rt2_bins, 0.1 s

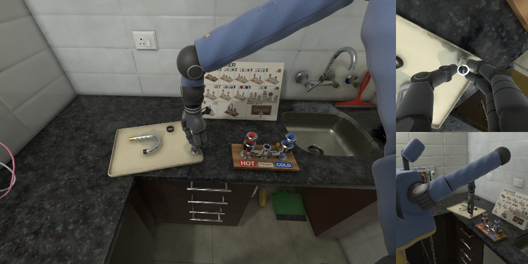R 631 -44 71, 0 0 -100, -87 -49 0, 16, tips 0 -20 176, 15 19 178, -15 18 178. Base. Head -6 44. Camera 139 -12 618, 71 -7 -70, -10 -99 0

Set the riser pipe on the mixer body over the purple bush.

0 127 128 134 128 128 130 252 128 128 128 128 128 128 128 127 128 128 128 128 128 128
